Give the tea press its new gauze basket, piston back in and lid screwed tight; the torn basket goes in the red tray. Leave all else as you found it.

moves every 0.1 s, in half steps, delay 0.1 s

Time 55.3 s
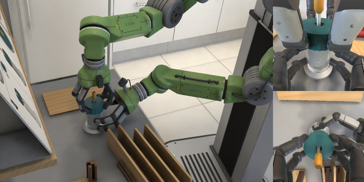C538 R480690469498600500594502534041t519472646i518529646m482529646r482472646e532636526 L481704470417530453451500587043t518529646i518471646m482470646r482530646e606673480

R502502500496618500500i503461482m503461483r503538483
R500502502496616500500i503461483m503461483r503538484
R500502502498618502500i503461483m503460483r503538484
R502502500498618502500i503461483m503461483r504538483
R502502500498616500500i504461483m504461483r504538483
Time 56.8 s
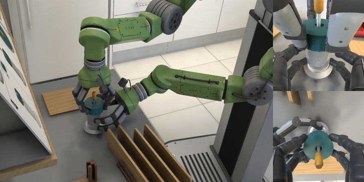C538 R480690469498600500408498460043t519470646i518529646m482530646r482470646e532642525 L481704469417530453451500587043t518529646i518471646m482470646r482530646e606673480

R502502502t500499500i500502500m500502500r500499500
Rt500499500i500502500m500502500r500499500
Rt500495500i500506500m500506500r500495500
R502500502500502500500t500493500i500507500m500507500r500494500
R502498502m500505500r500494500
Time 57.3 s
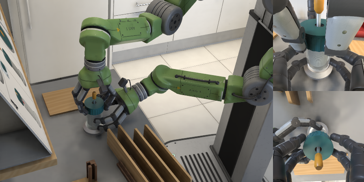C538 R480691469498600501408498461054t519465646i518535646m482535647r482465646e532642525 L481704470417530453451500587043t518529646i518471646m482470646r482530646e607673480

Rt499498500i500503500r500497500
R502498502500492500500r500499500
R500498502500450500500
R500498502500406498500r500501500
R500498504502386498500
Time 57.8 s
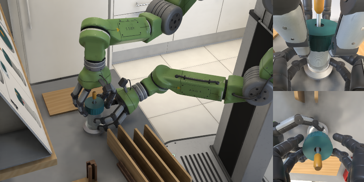C538 R480691469498600500429499430059t518463646i518537646m482537647r482462646e532641525 L481704470417530453451500587043t518529646i518471646m482470646r482530646e607673480

R500496504502384500500
R502498502500384500500
R502498502502382500500
R502498504502382500500
R500498502500384500500
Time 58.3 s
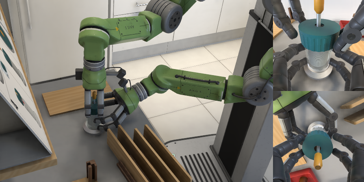C538 R480691469499600500532501405059t518463646i518537646m482537647r482463646e532640526 L481704470417530453451500587043t518529646i518471646m482470646r482530646e607673480

R500498504500384500500
R502498504502384500500
R502498502502384500500
R502498502500382500500
R502498502500382500500
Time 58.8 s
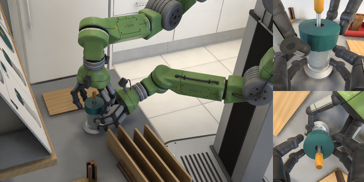C538 R480691469499600500597501476059t518463646i518537646m482537647r482463646e532638526 L481704470417530453451500587043t518529646i518471646m482470646r482530646e607673480

R502498504502384500500
R500496502500384502500
R502498502500384500500t500502500i500498500m500498500r500502500
R502498504500384500500t500505500i500492499m500492499r500508499
R500498504500390500500t500502500i500498500m500498500r500502500
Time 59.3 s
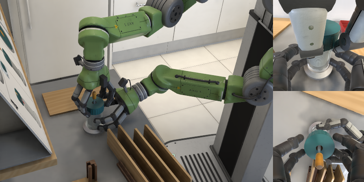C538 R480691469499600500555500583055t518464646i518535646m482535646r482465646e532635526 L481704470417530453451500587043t518529646i518471646m482470646r482530646e607673480

R500498504500432500500t500506500i500494500m500494500r500506500
Rt500510501i500491501m500495501r500509501
R502498502t500511500i500489500m500500501r500511500
R502498502500500502500t500503500i500497500m500497500r500502500
R502500502t500510496i500481494m500480494r500516495
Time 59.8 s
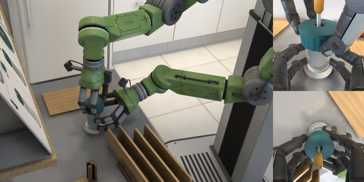C538 R480690469499600500528500596045t518471647i518532648m482533647r482471647e532634526 L481704470417530453451500587043t518529646i518471646m482470646r482530646e607673480

Rt500521492i500466487m500464487r500531488
Rt500528488i500458481m500457481r500539482
R502498502500508500500t500527489m500459482
R500498502498550500500i500460483m500460483
R500498502498594500500
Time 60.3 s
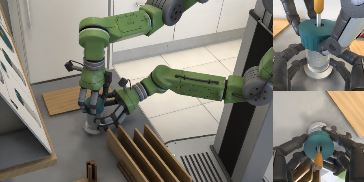C538 R480691469499600500535500594041t519473646i518530646m482530646r482472646e532634526 L481704470417530453451500587043t518529646i518471646m482470646r482530646e607673480

R500498502498614500500m500461483
R502498502498616500500
R502498502498616500500
R502498500500618500500
R502498500500618500500
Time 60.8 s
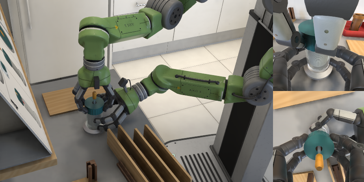C538 R480691469499600500599501514041t519473646i518530646m482530646r482472646e532637526 L481704470417530453451500587043t518529646i518471646m482470646r482530646e607673480

R502498500498616500500
R502498500498616500500
R502498500498616500500
R502498500498616500500
R502498500498618500500
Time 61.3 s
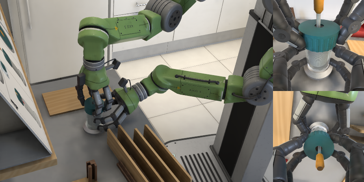C538 R480691469500600500556500417041t519472646i518530646m482529646r482472646e531640526 L481704470417530453451500587043t518529646i518471646m482470646r482530646e607673480

R500498500500618500500
R500498500500616500500
R500498500498616502500
R500498500498616502500
R500498500498618500500
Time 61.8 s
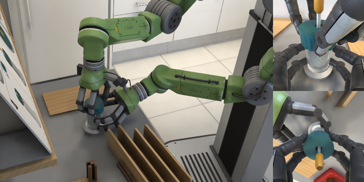C538 R480691469499600500440500420041t519472646i518529646m482529646r482472646e531641526 L481704470417530453451500587043t518529646i518471646m482470646r482530646e606673480

R500498500498610500500
R500496500500566502500
R500496500500522502500i501461483m501461483r501538483
Ri501461483m501461483r501538483
Ri501461483m501461483r501538483
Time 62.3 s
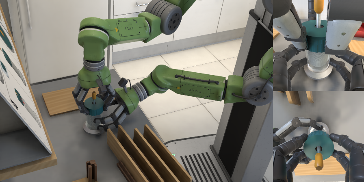C538 R480691469499600500408500461041t519472646i518529646m482529646r482472646e531642525 L481704470417530453451500587043t518529646i518471646m482470646r482530646e607673480

R502498502500500500500i501461483m501461483r501538483
Ri501461483m501461483r501538483
Ri502461483m502461483r501538483
Ri502461483m502461484r502538483
R502498502500500500500i502461483m502461484r502538483
Ri502461483m502461484r502538483
Ri502461483m502461483r502538483
Ri502461483m502461483r502538483
Rt499525490i502463484m502463484r502537484
Rt499512497i501481495m501481495r501519495
Rt500499500i500500501m500500501r500500501
Ri500501500m500501500r500499500
Rt500499500i500501500m500501500r500499500
Rt500499499i500501499m500501499r500499499
Rt500497500i500502500m500502500r500498500 Lt500473490r501461483
Rt499493500i500506500m500506500r500494500
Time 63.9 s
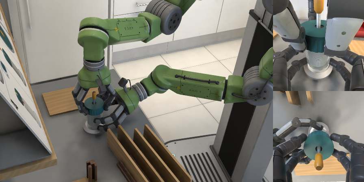C538 R480691469500600500408500461047t519469646i518532646m482533646r482468646e531642526 L481704470417530453451500587043t518529646i518471646m482470646r482530646e607673480

Rt499493501i500507500m500507500r500493500
Rt499496501i500504500m500504500r500495500
Rm500501500r500498500
R500498502500468502500
R500498502500422502500
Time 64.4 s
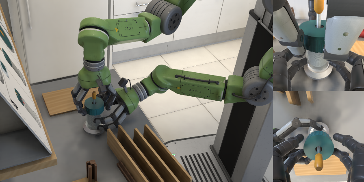C538 R480691469500600500409500458059t518463647i518538646m482538646r482462646e531642525 L481704470417530453451500587043t518529646i518471646m482470646r482530646e607673480

R502498502500396500500
R502498502500388500500
R500496502500386500500
R500498502502386500500
R502498502502386500500
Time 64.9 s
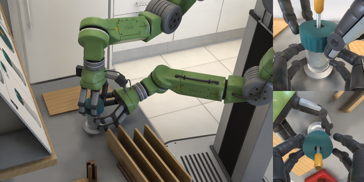C538 R480691469499600500486500401059t518463647i518538646m482538646r482462646e532641526 L481704470417530453451500587043t518529646i518471646m482470646r482530646e607673480

R502498502500386500500
R502498502500386500500
R502498504500386500500
R502498504502386500500
R500498502500386502500
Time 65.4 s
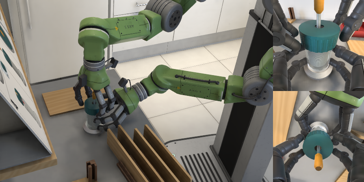C538 R480691469499600500582500442059t518463647i518538646m482538646r482462646e532639526 L481704470417530453451500587043t518529646i518471646m482470646r482530646e607673480

R502498502500386500500
R502498504502386500500
R500498502500386500500
R502498502500386500500
R502498502500386500500
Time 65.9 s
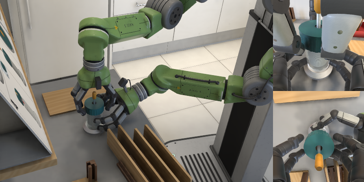C538 R480691469500600500589500546059t518463647i518538646m482538646r482462646e532637526 L481704470417530453451500587043t518529646i518471646m482470646r482530646e607673480

R502498502500386502500t500501500
R500498504500386502500t500502500i500498500m500498500r500502500
R502498504500388500500t500508499i500489499m500489499r500511499
R502498502500416500500t500503500i500497500m500497500r500503500
R502500502500462500500t500507500i500494500m500494500r500506500
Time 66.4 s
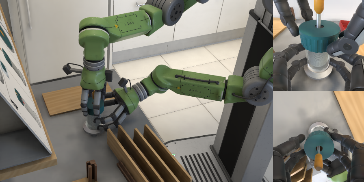C538 R480691469499600500504500600050t518467646i518533646m482533646r482467646e532634526 L481704470417530453451500587043t518529646i518471646m482470646r482530646e607673480

Rt500509500i500501500m500501500r500508500
R500498502t500505500i500496500m500496500r500504500
Rt500511496i500481495m500481495r500517495
Rt500520492i500465488m500464488r500529489
Rt500527488i500458482m500458482r500537483
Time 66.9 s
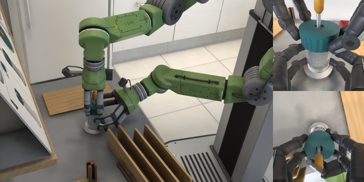C538 R480691469499600500495500600044t518472646i518531646m482531646r482472646e532633526 L481704470417530453451500587043t518529646i518471646m482470646r482530646e607673480

Ri500461484m500460483
Rt500526490
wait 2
R500496500500546502500
R500496500498592502500
R500496500498606502500
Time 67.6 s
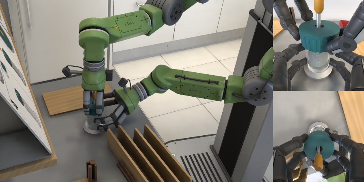C538 R480691469499600501509500600041t519473646i518530646m482530646r482473646e532634526 L481704470417530453451500587043t518529646i518471646m482470646r482530646e607673480

R500496500498608500500
R500496500498608500500
R500496502498608502500
R500496502498608502500
R500496502498608500500
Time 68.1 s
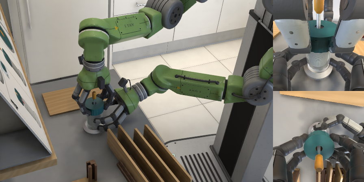C538 R480692469499600501589501545041t519473646i518530646m482529646r482473646e532637526 L481704470417530453451500587043t518529646i518471646m482470646r482530646e607673480

R500496502498608500500
R500496502498608502500
R500496502498608502500
R500496502498608502500
R500496502498608502500
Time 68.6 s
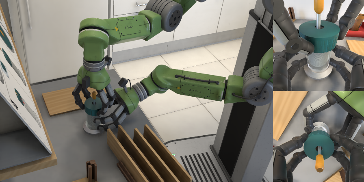C538 R480692469499600500585501447041t520473646i518530646m482529646r482473646e532640526 L481704470417530453451500587043t518529646i518471646m482470646r482530646e607673480

R502496504498606500500
R502496504498598500500
R502496502500586502500
R502496502500572502500
R502496502498560500500
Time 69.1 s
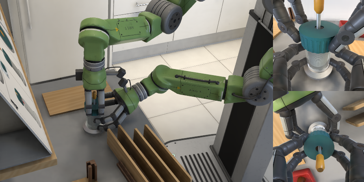C538 R480692469499600500507501400041t520473646i518530646m482529646r482473646e532641526 L481704470417530453451500587043t518529646i518471646m482470646r482530646e607673480

R502496502498550500500
R502496502500544500500
R502496500500540500500
R502496500500540502500t499526490i501462484m501462483r501536484 Li501538483m501539483r501462483
R502496500498544502500i501462484m501462483r501536484
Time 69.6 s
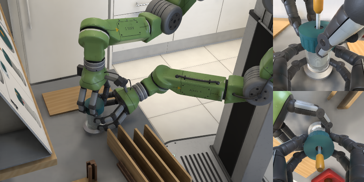C538 R480692470499600500461500408041t519472646i518530646m482529646r482472646e532642526 L481704470417530454452500588043t518529646i518470646m482470646r482529645e607673480

R500498502498542500500t499526490i501462484m501462483r501536484 Lt500475491i501540482m501540482r501463485
R500498502500534500500i501463484m501462483r501536484
R500496502500524500500i501463484m501461483r501536484 Li501540482m501542481r501465486
R502498502500498500500i501463484m501462483r501536484 L502498502500500500500
Ri501463484m501462483r501536484
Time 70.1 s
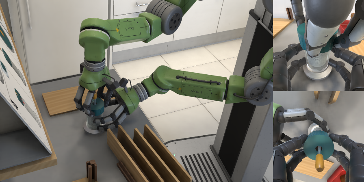C538 R480692469499600500438500422042t518472646i518529646m482529646r482472646e532642526 L481704470415530456454501589043t518527645i518469647m482468647r482527644e608673480

Ri501463484m501462483r501536484 Li501541481m501542481r501465487
Ri501463484m501462483r501536484 Li501542481m501542481r501465487
Ri501463484m501462483r501536484
Rt500521493i501469489m501468488r501530489 Lt500481494i501535486m501535486r501471490
Rt500508498i500488497m500487497r500512497 Lt500493499i500514497m500514497r500488498
Rt500499500i500500501m500500501r500500501 Lt500501500i500499500m500499500r500500501
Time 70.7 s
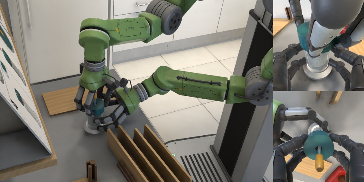C538 R480692469499600500441500419042t519472646i518529646m482529646r482472646e532642526 L481704470415530457455501589043t518527645i518469647m482468647r482528644e608672480

Rt500499500i500501500m500501500r500499500 Lt500501500i500499500m500499500r500501500
R502500502500502500500t500499500i500502500m500501500r500499500 Lt500501500i500499500m500499500r500501500
R502500502t500499499i500502499m500501499r500499499 L500498500t500502500i500499500m500499500r500502500
Rt500495500i500504500m500504500r500495500 Lt500505500i500495499m500496500r500505500
Rt500492500i500507500m500508500r500491500 Lt500511500i500491499m500491499r500511501
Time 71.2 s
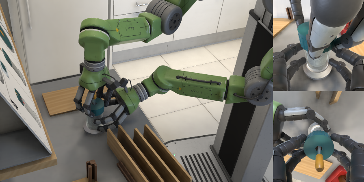C538 R480692469499600500440500420048t519469646i518533646m482532646r482469646e532642526 L481704470416530455453500588049t518531646i518466648m482465647r482531645e608673480

Lt500509501i500493499m500493500r500511502
Rt500497500i500504500m500504500r500495500 Lm500496500r500507502
Rr500499500 Li500499500r500502501
hold
R500496502 L502498504
R502476502 L517494511
R502452502 L534486519
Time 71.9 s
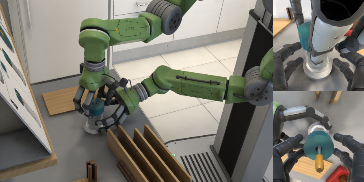C538 R480691469499600501440500420061t519462646i518539646m482539646r482461646e532641526 L481704470416530455453500588067t518541647i518458647m482458647r482541647e609672480

R504430504494500504500 L552476528
R504414504487500511500 L567470537
R507414507481500518500 L569464536
R509420509478500520500 L561458535
R511436513478500522500 L548464528
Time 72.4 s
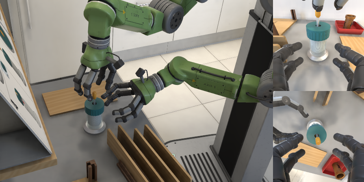C538 R480673469491599491441487421061t519462646i518539646m482539646r482462646e533642528 L495698478416530455453500588066t518541647i518458647m482458647r482541647e618670474

R511452517480500520500 L532474519
R511466515483500515500 L517486509
R509476511487500511500
R506488505493500507500 L500498502
hold
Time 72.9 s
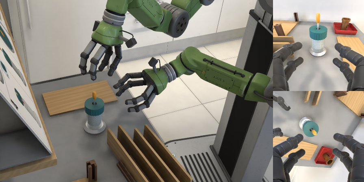C538 R483660472475593473445463425061t519462646i518539646m482539646r482462646e539650534 L503692482416530455453500588066t518541647i518458647m482458647r482541647e621668470

hold
hold
hold
hold
hold
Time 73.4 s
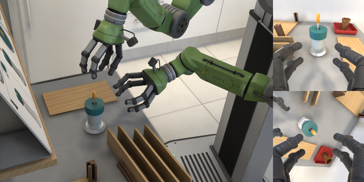C538 R483660472474592473445462426061t519462646i518539646m482539646r482462646e539650534 L503692482416530455453500588066t518541647i518458647m482458647r482541647e621668470

hold
hold
hold
hold
hold
